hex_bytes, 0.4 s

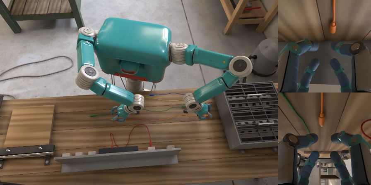R -132 1099 439, -63 78 -6, -47 -44 -76, 33, tips 0 -24 123, 23 0 123, 0 23 123, -23 0 123. L 424 1096 457, 64 77 -3, -53 47 71, 33, tips 0 23 123, 23 0 123, 0 -23 123, -23 0 123. Base. Camera 2015, 1 88 48, 100 -1 0

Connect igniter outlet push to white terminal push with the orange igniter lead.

84175B8C38557AA894BC58008008008008008008008008008008008007EA85792F7AA7A4775BD4800800800800800800800800800800800800800800800
